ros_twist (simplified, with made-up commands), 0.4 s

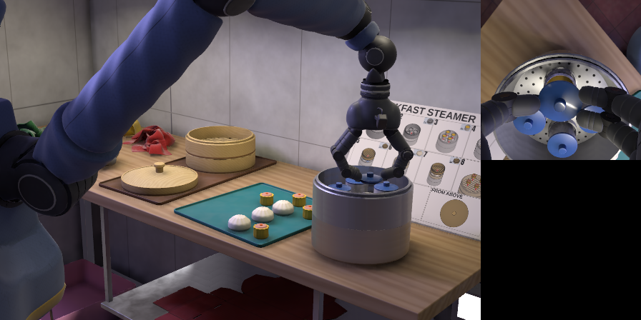R 392 -805 1002, -1 0 -100, -34 94 1, 41, tips 0 -35 159, 15 29 160, -15 29 159. Base. Camera -1017 -1061 1455, 89 35 -28, 37 -93 0

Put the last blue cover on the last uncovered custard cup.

twist: {linear: {x: -0.002, y: 0.000, z: -0.067}, angular: {x: 0.00, y: 0.00, z: 0.00}}
gripper: {position: 0.038}
thumb: {thumb_x: 0.000, thumb_y: 0.000, thumb_z: 0.000}
index: {index_x: 0.000, index_y: 0.000, index_z: 0.000}
middle: {middle_x: 0.000, middle_y: 0.000, middle_z: 0.000}
cmd_vel: {linear: {x: 0.000, y: 0.000}, angular: {z: 0.000}}
